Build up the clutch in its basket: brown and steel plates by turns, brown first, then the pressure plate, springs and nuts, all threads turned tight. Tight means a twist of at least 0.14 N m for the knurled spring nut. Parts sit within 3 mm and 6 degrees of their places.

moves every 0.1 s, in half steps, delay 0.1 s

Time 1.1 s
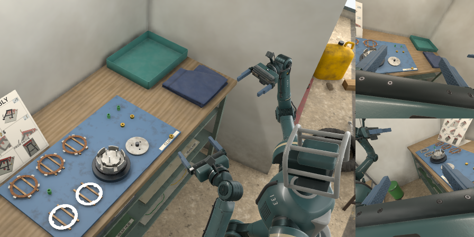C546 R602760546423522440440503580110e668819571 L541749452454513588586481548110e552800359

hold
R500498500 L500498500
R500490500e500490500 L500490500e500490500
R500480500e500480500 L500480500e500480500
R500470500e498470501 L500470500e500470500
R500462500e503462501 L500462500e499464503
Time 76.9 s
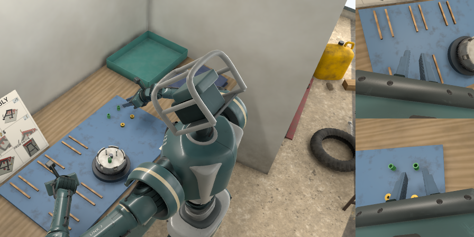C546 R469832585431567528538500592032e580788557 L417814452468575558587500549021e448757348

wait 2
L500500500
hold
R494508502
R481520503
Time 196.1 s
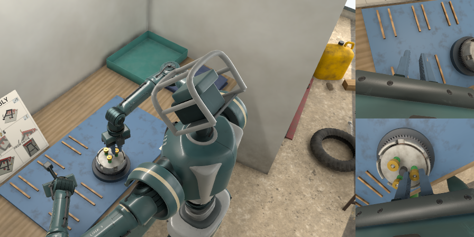C546 R468824500499600501587500550018e521752551 L415814450468576557587500550021e448757348

R500500500498616501500
R500500500498616501500
R500500500500616500500e504508502
R500500500500616500500
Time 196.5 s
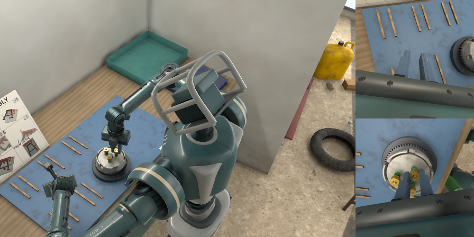C546 R468824500499600500595501469018e521754551 L415814450468576557587500550021e448757348

R500500500500616500500
R501500502500614500500
R501500502500616500500e503508501
R500500500500616500500
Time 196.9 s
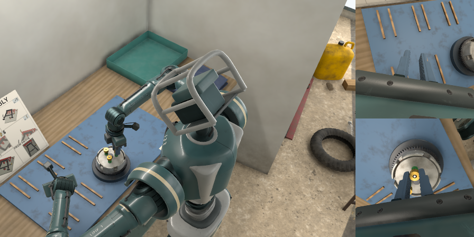C546 R468824500500600500550501414018e522757551 L415814450468576557587500550021e448757348

R502500499500616500500
R502500499501616502500
R502500499501616502500e503510501
R502500499498614501500
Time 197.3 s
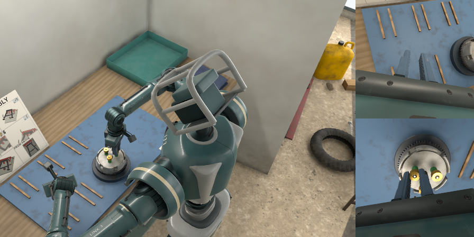C546 R468824500500600501460501409018e522760551 L415814450468576557587500550021e448757348

R502500499498614501500
R502500499498616501500
R502500499500616500500e504514499
R502500499500616500500
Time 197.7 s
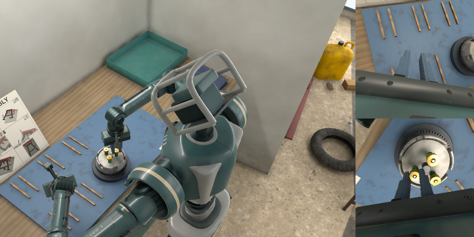C546 R468824500500600501405500468018e523763551 L415814450468576557587500550021e448757348

R502502499498608501500
R502502499500568500500
R502500499500526500500
R502500499500504500500
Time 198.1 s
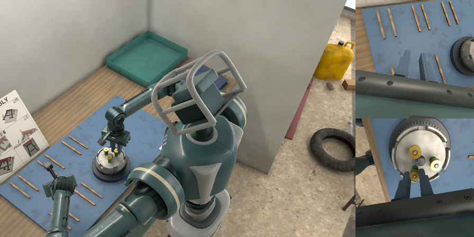C546 R468824500500600500407500538018e524766550 L415814450468576557587500550021e448757348

hold
R502500499500498500510
R502500499500492500508
R500500500500478500500
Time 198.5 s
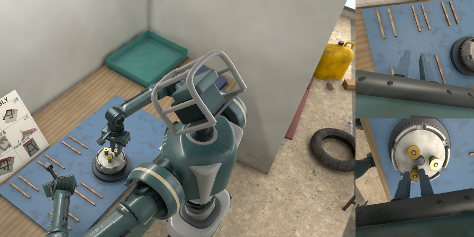C546 R468824500500600500408500540019e524766550 L415814450468576557587500550021e448757348

R498500501500442500500e497484502
R498500501500406500500
R500500500500390500500
R500500500500386500500e498484504
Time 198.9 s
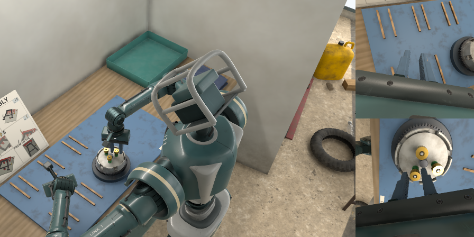C546 R468824500500600500400500501026e523764551 L415814450468576557587500550021e448757348

R500500500500384500500
R500500500500384500500
R500500500500386500500e496482501
R500500500500386500500
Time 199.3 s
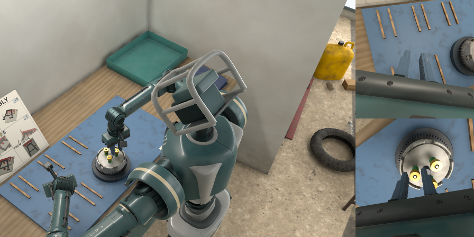C546 R468824500500600500432500427026e523761551 L415814450468576557587500550021e448757348

R500500500500386500500
R500500500502384499500
R498500501502384499500e494484499
R500500500500386500500
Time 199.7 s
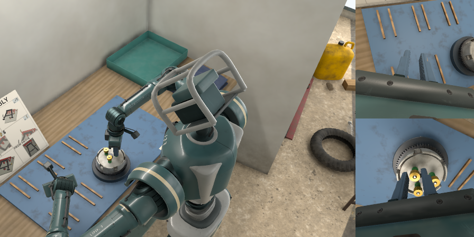C546 R468824500499600500498500400026e522758551 L415814450468576557587500550021e448757348

R500498500500386500500
R500500500500384500500e498486501
R500500500500384500500
R500500500502384499500
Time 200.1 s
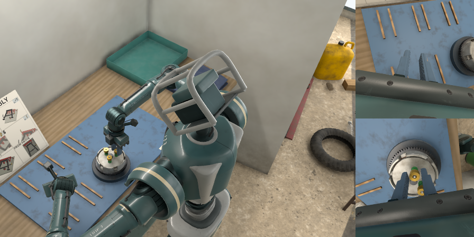C546 R468824500499600500579501439026e521755552 L415814450468576557587500550021e448757348

R500500500502386499500e497488499
R499500498500384500500
R499498498500384500500
R500500500500384500500e496490498
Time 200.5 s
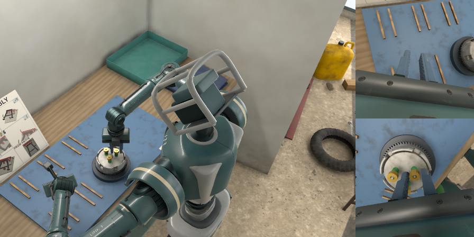C546 R468824500499600500598501518026e521753551 L415814450468576557587500550021e448757348

R500500500500384500500
R500500500500386500500
R500500500500386500500e496488498
R500500500502384499500
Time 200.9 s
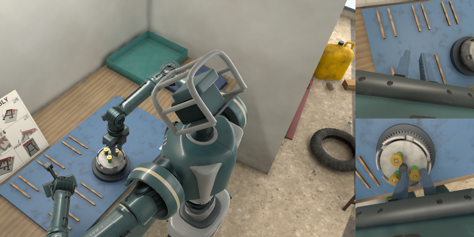C546 R468824500499600500553501585026e521751551 L415814450468576557587500550021e448757348

R500500500502384499500
R500500500500392500500
R500500500500432500500
R500500500500474500500
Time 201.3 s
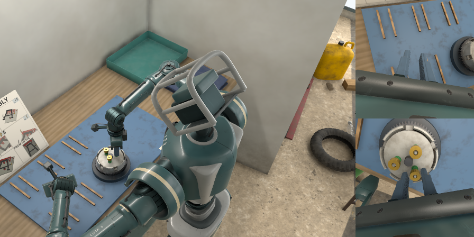C546 R468824500500600500474500597026e520750551 L415814450468576557587500550021e448757348

hold
hold
R500500500500508500483
R500500500498522501500
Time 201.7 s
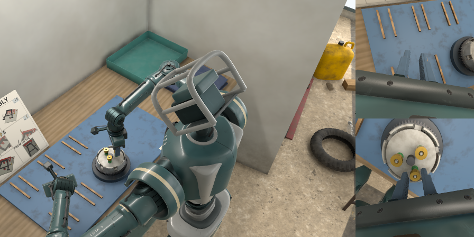C546 R468824500500600500463500593026e520750551 L415814450468576557587500550021e448757348

R500500500498558501500e500498500
R500500500500592500500
R500500500500610500500
R500500500500614500500
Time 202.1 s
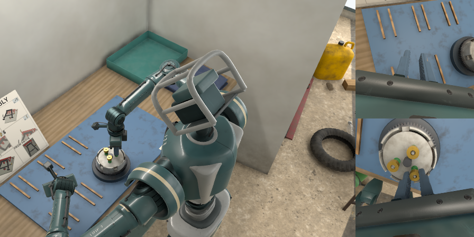C546 R468824500499600500501500600019e520750551 L415814450468576557587500550021e448757348

R500500500500616500500e500504500
R500500500500614500500
R500500500500616500500
R500500500498616501500
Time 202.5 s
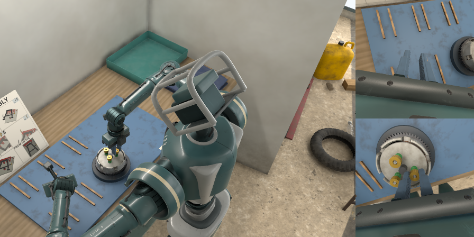C546 R468824500499600500574500567018e520751551 L415814450468576557587500550021e448757348

R500500500498616501500
R500500500500616500500e504506502
R500500500500614500500
R500500500500614500500
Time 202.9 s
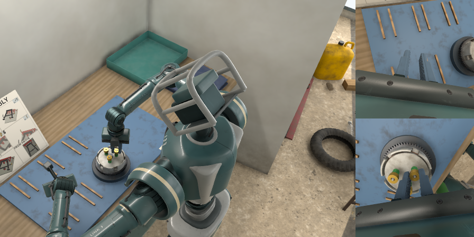C546 R468824500499600500600501500018e521754551 L415814450468576557587500550021e448757348

R500500500500616500500
R500500500501618502500e504508502
R500500500501616502500
R500500500500616500500
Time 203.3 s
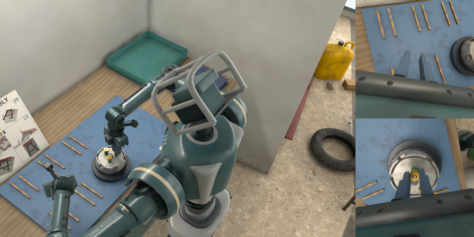C546 R468824500500600500567501426018e521756551 L415814450468576557587500550021e448757348

R500500500500616500500e503510501
R500500500500614500500
R500500500500616500500
R500500500501616502500
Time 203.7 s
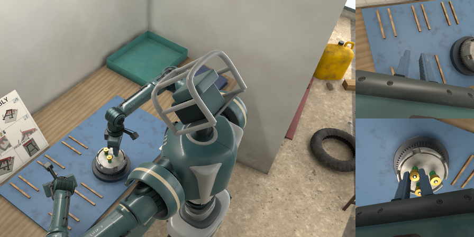C546 R468824500500600501491501400018e522758551 L415814450468576557587500550021e448757348

R500500500501616502500e506514501
R500500500498616501500
R500500500498616501500e504514499
R500500500500614500500
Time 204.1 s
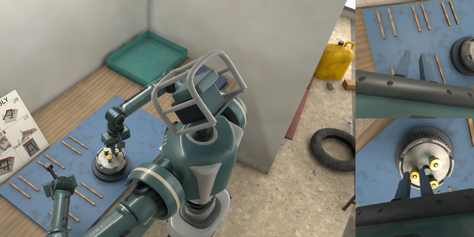C546 R468824500500600501414500450018e523762551 L415814450468576557587500550021e448757348

R500500500500614500500
R502500499501610502500e504512499
R502500499501570502500
R502500499500526500500
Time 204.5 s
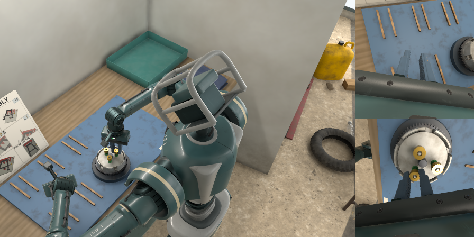C546 R468824500500600500402500519018e523765551 L415814450468576557587500550021e448757348

R502500499500504500500
hold
R502500499500498500510
R502500499500492500508
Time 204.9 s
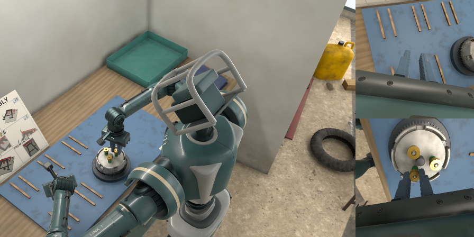C546 R468824500500600500408500539018e523765550 L415814450468576557587500550021e448757348

R500500500500480500500
R498500501500446500500
R498500501500410500500
R500500500500394500500e498482504
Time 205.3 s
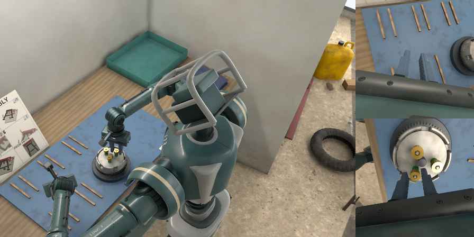C546 R468824500500600500402500521026e523765551 L415814450468576557587500550021e448757348

R501500502500392500500
R500500500500390500500
R500500500500390500500e497484502
R500500500500390500500
